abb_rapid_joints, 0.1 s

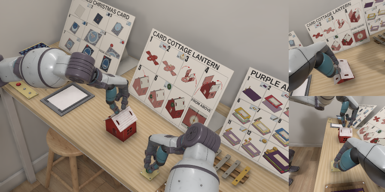R joints 95 47 -49 89 109 -87 -29, 719 -203 39, -37 15 -92, 29 96 3, 0, tips 21 47 153, 25 68 156, 9 54 87. L joints 112 34 -66 111 49 -94 77, 780 23 124, 3 -14 -99, -99 -15 -1, 3, tips 21 -41 153, 24 -74 155, 9 -54 93. Torso joints 292. Base. Camera 150 -786 1006, 53 57 -63, 73 -68 0
T_ROB_R: MoveAbsJ [94.6,47.4,-48.7,89.2,109.5,-87.2,-29.3], vmax, fine, tool0;
T_ROB_R: g_MoveTo 0.0;
T_ROB_R: Set_thumb [21.3,47.5,153.2];
T_ROB_R: Set_index [25.0,67.5,155.6];
T_ROB_R: Set_middle [8.6,54.4,87.4];
T_ROB_L: MoveAbsJ [112.1,33.6,-65.6,110.6,49.1,-94.4,77.2], vmax, fine, tool0;
T_ROB_L: g_MoveTo 2.5;
T_ROB_L: Set_thumb [21.3,-41.2,153.0];
T_ROB_L: Set_index [23.9,-74.0,154.8];
T_ROB_L: Set_middle [8.7,-54.4,93.0];
Set_torso [291.6];
Set_base [0.0,0.0,0.0];

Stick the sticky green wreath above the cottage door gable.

T_ROB_R: MoveAbsJ [94.6,48.1,-47.8,92.8,107.8,-84.7,-29.0], vmax, fine, tool0;
T_ROB_R: g_MoveTo 0.3;
T_ROB_R: Set_thumb [21.8,49.8,152.4];
T_ROB_R: Set_index [25.4,64.5,154.7];
T_ROB_R: Set_middle [8.6,54.4,87.7];
T_ROB_L: MoveAbsJ [111.9,33.6,-65.8,110.6,49.0,-94.3,77.2], vmax, fine, tool0;
T_ROB_L: g_MoveTo 4.5;
T_ROB_L: Set_thumb [20.6,-39.4,154.2];
T_ROB_L: Set_index [23.8,-75.2,155.5];
T_ROB_L: Set_middle [8.8,-54.3,93.1];
Set_base [0.1,0.1,0.0];
